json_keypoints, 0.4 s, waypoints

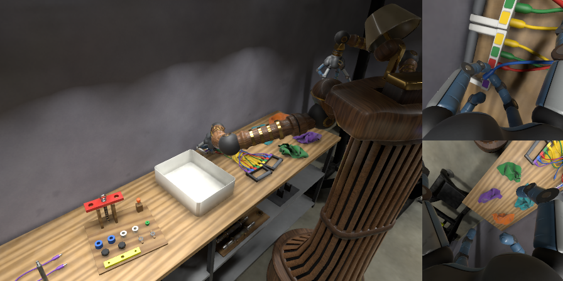R 568 -152 527, 0 0 -100, 88 47 0, 163, tips 0 -148 155, 79 1 179, 0 35 132, -80 0 179. L 671 585 36, 48 -3 -88, -6 -100 0, 163, tips 0 149 155, 22 2 181, 0 -34 132, -4 -1 170. Base. Camera -899 1087 1170, 80 -25 -54, -27 -96 5
{"right": {"points": [567.9, -152.3, 646.7, 487.6, -195.2, 526.3, 649.2, -109.4, 527.0], "thumb": [0.0, -148.0, 154.8], "index": [79.4, 0.6, 179.4], "middle": [0.2, 34.5, 131.9], "ring": [-80.1, -0.1, 179.0]}, "left": {"points": [613.4, 588.9, 141.5, 665.1, 493.8, 36.3, 676.0, 676.6, 35.8], "thumb": [0.0, 148.5, 154.7], "index": [21.8, 2.2, 180.7], "middle": [0.1, -34.2, 132.2], "ring": [-3.9, -1.2, 170.4]}, "base": [0.0, 0.0, 0.000]}

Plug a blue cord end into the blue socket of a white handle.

{"right": {"points": [569.3, -151.6, 646.3, 489.1, -194.6, 526.1, 650.5, -108.9, 526.6], "index": [80.1, 1.4, 179.3], "middle": [0.2, 34.7, 132.1], "ring": [-79.7, -0.1, 179.0]}, "left": {"points": [614.1, 589.2, 142.2, 664.8, 494.1, 36.5, 675.7, 677.0, 35.9], "thumb": [0.0, 148.4, 154.9], "index": [4.2, 0.5, 172.4], "middle": [0.1, -33.7, 132.7], "ring": [-3.8, -0.7, 171.5]}}
